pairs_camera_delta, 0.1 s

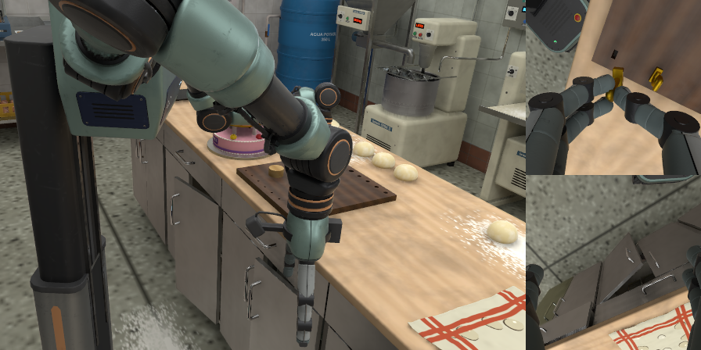R 53 180 725, -6 91 41, -1 -42 91, 126, tips 0 -75 146, 12 74 147, -12 74 147. L 134 1 1441, -19 95 27, 63 -9 77, 0, tips 0 8 145, 12 -7 146, -12 -7 146. Base. Camera 727, 6 -91 -41

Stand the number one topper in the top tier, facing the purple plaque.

R: position x=+0 y=+0 z=+0 | L: position x=+26 y=-39 z=-3 rotation rx=+0.7 ry=-15.2 rz=-6.4 thumb thumb_x=+0 thumb_y=-8 thumb_z=-4 index index_x=+0 index_y=+6 index_z=-2 middle middle_x=+0 middle_y=+6 middle_z=-3 | base forward=+0 left=+0 turn_left=+0.0
